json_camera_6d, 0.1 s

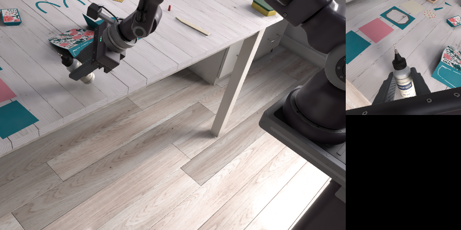R -243 -118 887, -74 36 57, -3 -86 50, 34. Camera 614, 18 -72 -67
{"arm": {"position": [-0.243, -0.118, 0.887], "rotation": [-0.670, -0.354, -0.653, -0.034, -0.864, 0.503], "gripper": 0.034}}

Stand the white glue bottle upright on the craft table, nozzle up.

{"arm": {"position": [-0.245, -0.123, 0.883], "rotation": [-0.562, -0.467, -0.683, 0.034, -0.838, 0.545], "gripper": 0.032}}
